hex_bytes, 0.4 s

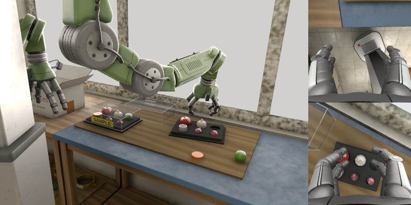R 203 364 962, 1 90 44, 100 0 -1, 60, tips 18 -39 149, 18 38 149, -18 38 149, -18 -38 149. L -369 296 809, 5 100 1, 84 -3 -54, 126, tips 18 74 147, 18 -74 147, -18 -74 147, -18 74 147. Base. Camera 455, 1 33 94, 100 -2 0

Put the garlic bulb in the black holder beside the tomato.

8008008008008008000008006DF7DC8009247DA8009267DA8006DA7DA800800800800800800000800800800800800800800800800800800800800800800
